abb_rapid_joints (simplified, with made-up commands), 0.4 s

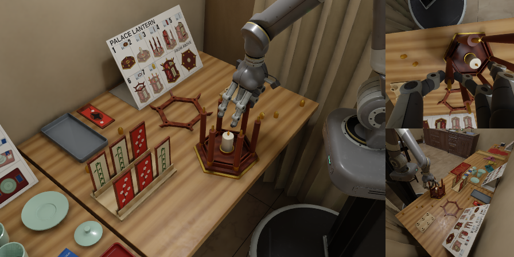R joints 9 9 -16 132 -7 45 -91, 406 -151 180, 0 1 -100, 64 77 1, 16, tips 0 -22 175, 30 95 177, 0 17 177, -30 94 176. Torso joints 756. Base. Camera 457 806 969, 10 -71 -69, -99 -16 2
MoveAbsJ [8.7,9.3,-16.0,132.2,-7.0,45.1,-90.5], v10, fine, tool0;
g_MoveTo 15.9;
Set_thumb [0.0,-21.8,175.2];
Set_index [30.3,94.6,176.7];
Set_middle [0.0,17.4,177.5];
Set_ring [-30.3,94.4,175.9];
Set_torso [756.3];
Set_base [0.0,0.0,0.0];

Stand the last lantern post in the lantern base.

MoveAbsJ [9.0,10.4,-15.8,132.7,-5.9,43.3,-90.6], v30, fine, tool0;
g_MoveTo 1.3;
Set_thumb [0.0,-15.0,172.8];
Set_index [30.3,94.5,176.8];
Set_middle [0.0,6.6,173.1];
Set_ring [-30.3,94.5,175.9];
